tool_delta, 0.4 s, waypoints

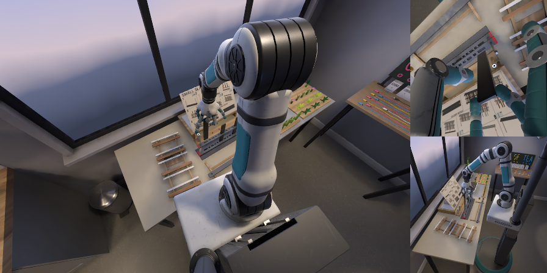R 17 639 527, 0 100 0, -55 0 84, 42, tips 0 -25 143, 89 -29 145, 22 23 145, -21 21 145, -90 -30 145. Base. Camera 1015, 0 83 55, 100 0 0

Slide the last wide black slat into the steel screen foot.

R501497511500500500485t500499500i501500500m492498498r507499498l500500500 B500500500
